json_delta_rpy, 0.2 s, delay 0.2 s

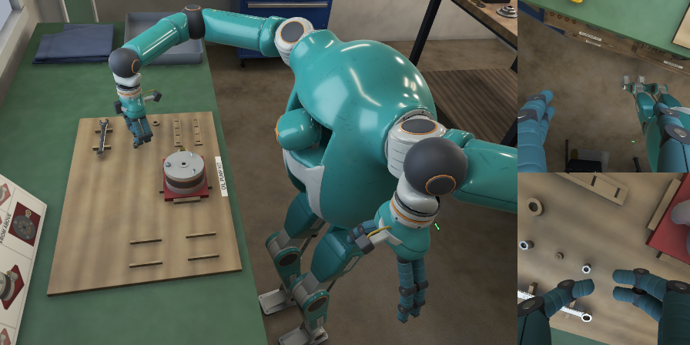R 477 -312 69, 0 0 -100, -20 98 0, 21, tips 0 -20 130, 12 18 131, -12 18 131. L 233 399 265, 1 0 -100, 0 -100 0, 126, tips 0 75 145, 12 -74 147, -12 -74 147. Base. Camera 602 619 822, -36 -62 -69, -90 43 7

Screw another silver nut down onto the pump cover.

{"right": {"position": {"x": 3.4, "y": -10.4, "z": -10.9}, "rotation": {"roll": 0.1, "pitch": -0.6, "yaw": 11.4}}}
